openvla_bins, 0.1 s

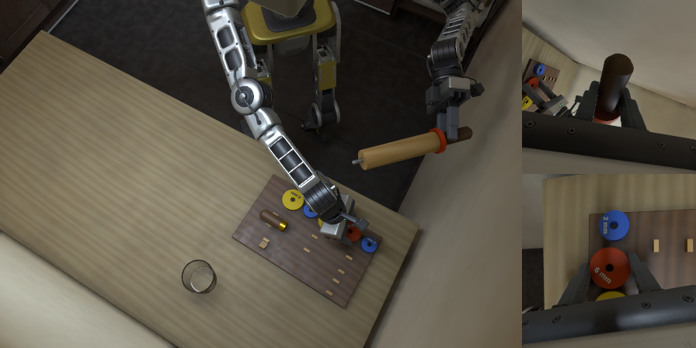R 238 150 1124, 49 46 74, -35 88 -31, 55. L 420 -83 953, -9 97 -21, 7 -21 -98, 30. Base. Camera 1139, -4 -35 -94

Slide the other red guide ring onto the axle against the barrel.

128 125 119 128 128 128 106 128 128 128 128 128 128 0 128 128 128
